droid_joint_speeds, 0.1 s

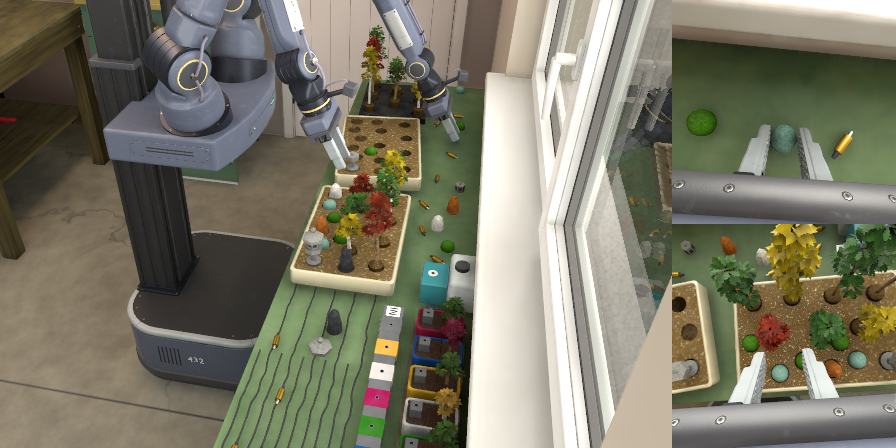R joints -50 42 -58 135 -65 -14 71, 406 -196 184, 42 0 -91, 0 -100 0, 37. L joints -1 68 -18 82 -13 0 7, 641 240 35, 50 0 -87, 0 -100 0, 28. Torso joints 494. Base. Camera 630 -1391 917, -15 79 -60, 98 20 1

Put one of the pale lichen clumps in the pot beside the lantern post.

[0.00, 0.00, 0.00, 0.00, 0.00, 0.00, 0.00, 0.66, -0.61, -0.17, -0.32, 0.54, 0.26, -0.18, 0.20, 0.75, 0.000, 0.000, 0.000, 0.00]
